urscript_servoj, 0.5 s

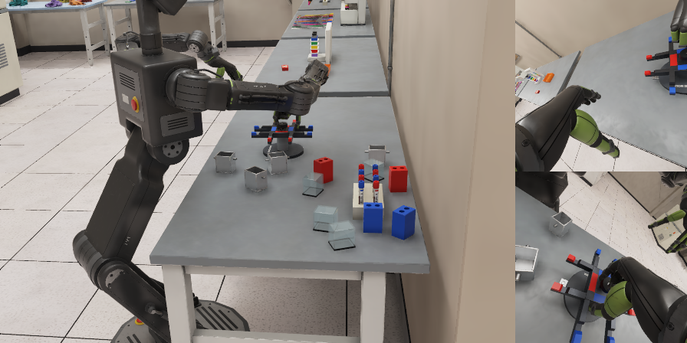R joints 77 13 -75 60 111 -91 -84, 491 -14 959, -1 -1 -100, -64 77 0, 32, tips 15 14 124, 17 78 125, 6 44 74, -10 40 66, -22 39 59. L joints 99 76 -91 132 65 -74 60, 422 275 1048, 0 0 -100, -100 0 0, 96, tips 15 12 123, 21 -106 124, 4 -106 125, -13 -107 122, -28 -104 102. Torso joints 447. Base. Camera -639 -1641 1606, 48 79 -38, 84 -54 -5
servoj([1.3512, 0.2346, -1.3146, 1.0429, 1.9300, -1.5865, -1.4624]) # right
rq_move(170) # right
set_thumb([0.015, 0.014, 0.124]) # right
set_index([0.017, 0.078, 0.125]) # right
set_middle([0.006, 0.044, 0.074]) # right
set_ring([-0.010, 0.040, 0.066]) # right
set_little([-0.022, 0.039, 0.059]) # right
servoj([1.7257, 1.3221, -1.5869, 2.3012, 1.1408, -1.2920, 1.0434]) # left
rq_move(0) # left
set_thumb([0.015, 0.012, 0.123]) # left
set_index([0.021, -0.106, 0.124]) # left
set_middle([0.004, -0.106, 0.125]) # left
set_ring([-0.013, -0.107, 0.122]) # left
set_little([-0.028, -0.104, 0.102]) # left
set_torso([0.447])
set_base([0.000, 0.000, 0.0000])

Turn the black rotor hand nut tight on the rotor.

servoj([1.3745, 0.1079, -1.3076, 0.8301, 1.9150, -1.6147, -1.5402]) # right
rq_move(163) # right
set_index([0.015, 0.082, 0.125]) # right
set_little([-0.021, 0.039, 0.059]) # right
servoj([1.7267, 1.3196, -1.5864, 2.3032, 1.1400, -1.2949, 1.0466]) # left
set_base([0.000, 0.000, 0.0003])
